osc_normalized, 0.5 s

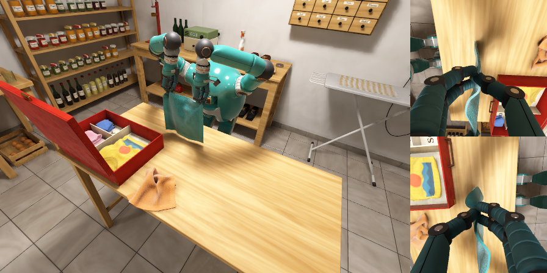R 513 -22 280, 0 -17 -99, -100 1 0, 0, tips 0 -8 145, 12 5 147, -12 4 146. L 520 163 275, 0 -5 -100, 100 0 0, 0, tips 0 0 143, 12 -11 145, -12 -11 145. Base. Camera 1203 565 714, -69 -36 -63, -50 86 5

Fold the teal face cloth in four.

[-0.042, -0.014, -0.122, 0.000, 0.000, 0.000, 1.00, 0.000, 0.000, 0.000, 0.000, 0.000, 0.000, 0.000, 0.000, 0.000, -0.043, 0.022, -0.121, -0.016, 0.009, 0.000, 1.00, 0.000, 0.000, 0.000, 0.000, 0.000, 0.000, 0.000, 0.000, 0.000, 0.000, 0.000, 0.000]
